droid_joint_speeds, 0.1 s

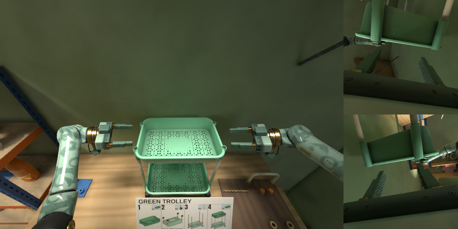R joints 31 57 -38 83 156 -71 -68, 476 -263 1271, 26 92 -30, -96 26 -3, 69. L joints 24 10 14 85 122 -118 -33, 489 182 1273, 23 -95 -22, 97 23 4, 84. Torso joints 636. Base. Head 0 38. Camera 100 0 1687, 79 0 -61, 0 -100 0

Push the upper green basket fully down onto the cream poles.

[-0.22, -0.44, 0.42, 0.21, -0.57, 0.16, 0.27, 0.23, -0.05, -0.30, -0.08, 0.10, -0.36, 0.16, -0.08, 0.24, 0.000, 0.000, 0.000, 0.00, 0.00, 0.00]
